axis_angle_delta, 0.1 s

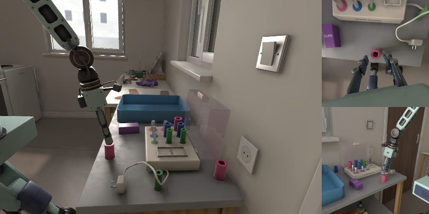R 367 122 100, 20 8 -98, 36 -93 0, 54. Base. Camera 504 -469 415, 9 94 -32, 100 -8 5

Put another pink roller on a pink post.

position: 0.1 0.0 -1.0; rotation: 0.17 0.91 -0.38 0.1
base: 0.0 0.0 0.0
